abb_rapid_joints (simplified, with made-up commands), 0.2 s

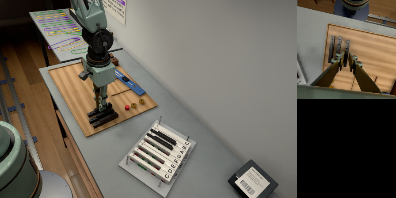R joints 4 23 143 1 14 -2, 478 -32 51, 0 0 -100, 5 100 0, 20. Torso joints 25. Base. Camera 142 -604 732, 55 48 -69, 74 -66 13
MoveAbsJ [4.2,22.7,143.4,0.8,13.8,-2.0], v10, fine, tool0;
g_MoveTo 19.7;
Set_torso [25.0];
Set_base [0.0,0.0,0.0];

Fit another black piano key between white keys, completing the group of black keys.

MoveAbsJ [4.2,22.8,143.5,0.9,13.7,-2.1], v10, fine, tool0;
g_MoveTo 7.7;
Set_base [0.0,0.1,0.0];
